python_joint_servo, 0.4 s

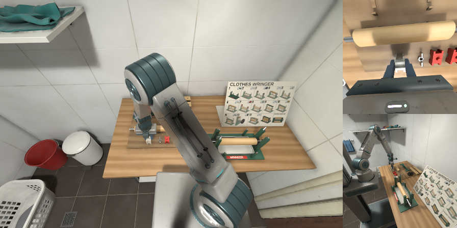R joints -47 43 -6 116 11 21 29, 396 298 830, 1 0 -100, 5 -100 0, 27. Torso joints 562. Base. Camera -1 152 1567, 62 1 -78, 2 -100 0
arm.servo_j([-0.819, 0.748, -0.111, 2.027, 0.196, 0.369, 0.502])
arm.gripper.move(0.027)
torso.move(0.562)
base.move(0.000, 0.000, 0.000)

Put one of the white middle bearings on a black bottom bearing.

arm.servo_j([-0.776, 0.594, -0.130, 2.129, 0.169, 0.419, 0.461])
arm.gripper.move(0.000)
